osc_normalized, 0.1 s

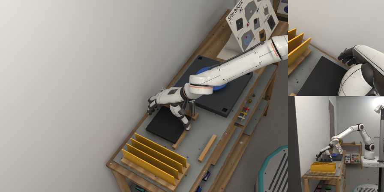R 675 387 71, 2 10 -99, 100 0 2, 136, tips 21 -27 168, 30 160 170, 6 160 171, -18 161 165, -40 158 138. Base. Camera 158 1031 1159, 47 -48 -74, -81 -57 -15

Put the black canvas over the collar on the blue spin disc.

[0.006, 0.002, -0.055, -0.002, 0.000, 0.010, -1.00, 0.000, 0.000, 0.000, 0.000, 0.000, 0.000, 0.000, 0.000, 0.000, 0.000, 0.000, 0.000, 0.000, 0.000, 0.000, 0.000, 0.000, 0.000]
